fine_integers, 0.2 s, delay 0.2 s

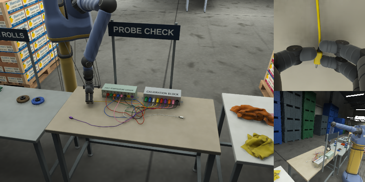R 5 -805 22, -3 0 -100, -29 -96 0, 4, tips 0 -16 159, 15 9 160, -15 12 160. Base. Camera -103 -2421 1123, 25 81 -54, 95 -30 0
522,-80479,2151,-31069,4623,513,387,0,-1589,15851,1517,852,15996,-1517,1245,16008,0,0,0

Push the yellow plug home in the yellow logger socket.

-5925,-82216,2575,-31068,5216,198,0,0,339,14498,1517,-710,14949,-1517,-566,14980,-28,0,0
